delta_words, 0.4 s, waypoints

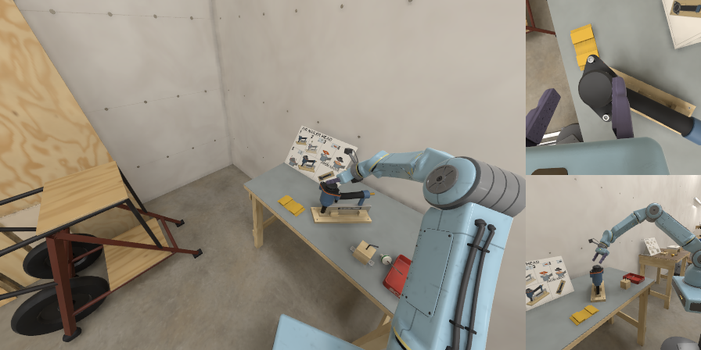R 349 508 621, -39 73 56, 82 -1 57, 66. Camera 1583, 0 63 78, 100 0 0

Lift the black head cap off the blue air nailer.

R left 2 down 10 away 3 tipaway 1 tipleft 1
